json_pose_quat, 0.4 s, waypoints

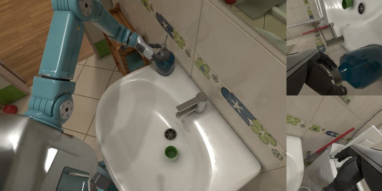R 433 32 1245, 0 0 -100, 100 0 0, 96, tips 15 -12 123, 21 106 124, 4 106 125. L 272 676 1009, 68 55 -48, -63 77 -1, 51, tips 15 -14 125, 21 -80 126, 4 -80 126. Camera 440 112 1712, -24 41 -88, 95 29 -13
{"right": {"position": [0.433, 0.032, 1.245], "rotation": [0.000, -0.707, -0.707, 0.001], "gripper": 0.096, "thumb": [0.015, -0.012, 0.123], "index": [0.021, 0.106, 0.124], "middle": [0.004, 0.106, 0.125]}, "left": {"position": [0.272, 0.676, 1.009], "rotation": [0.481, -0.293, 0.810, 0.166], "gripper": 0.051, "thumb": [0.015, -0.014, 0.125], "index": [0.021, -0.080, 0.126], "middle": [0.004, -0.080, 0.126]}}

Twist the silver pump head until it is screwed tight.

{"right": {"position": [0.433, 0.033, 1.245]}, "left": {"position": [0.275, 0.674, 1.009], "rotation": [0.440, -0.470, 0.711, 0.282], "gripper": 0.052, "index": [0.022, -0.080, 0.125]}}
